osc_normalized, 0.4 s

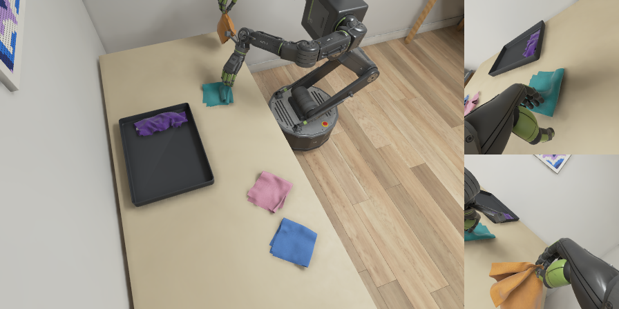R 539 -166 1004, 39 11 -92, 89 22 40, 0, tips 16 42 123, 21 57 125, 4 55 125, -12 51 122, -27 53 109. L 609 121 828, -5 -4 -100, -86 -51 6, 56, tips 15 -11 125, 21 -82 125, 4 -83 125, -12 -83 122, -27 -85 109. Base. Camera 948 1134 1835, -17 -49 -85, -95 32 0

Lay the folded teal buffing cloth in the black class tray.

[0.000, 0.000, 0.000, 0.000, 0.000, 0.000, 1.00, 0.000, 0.000, 0.000, 0.000, 0.000, 0.000, 0.000, 0.000, 0.000, 0.000, 0.000, 0.000, 0.000, 0.000, 0.000, -0.003, -0.001, -0.106, 0.000, 0.000, 0.000, -0.17, 0.000, 0.000, 0.000, 0.000, 0.000, 0.000, 0.000, 0.000, 0.000, 0.000, 0.000, 0.000, 0.000, 0.000, 0.000, 0.000, 0.000, 0.000]
